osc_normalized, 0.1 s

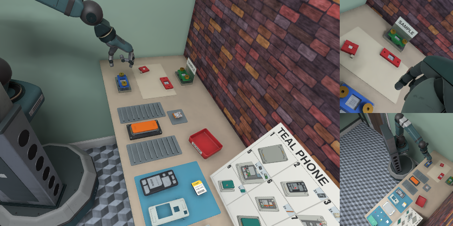R 218 -422 144, -1 9 -100, 29 -95 -8, 42, tips 15 8 124, 15 86 126, 6 44 74. Base. Camera -522 -572 665, 68 -9 -72, 3 -99 15

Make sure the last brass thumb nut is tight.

[0.000, -0.002, 0.009, -0.001, 0.006, 0.011, 0.05, 0.000, 0.000, 0.000, 0.000, 0.000, 0.000, 0.000, 0.000, 0.000, 0.000, 0.000, 0.000]
